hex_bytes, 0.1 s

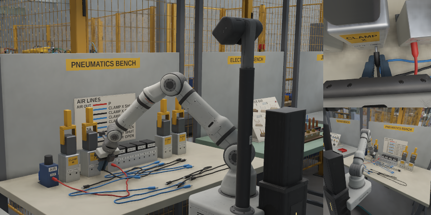R -290 583 1934, -34 87 37, 73 -1 68, 12. Base. Camera 633, 0 15 99, 100 0 0

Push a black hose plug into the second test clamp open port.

81880180B7FE80A800FFF800800800
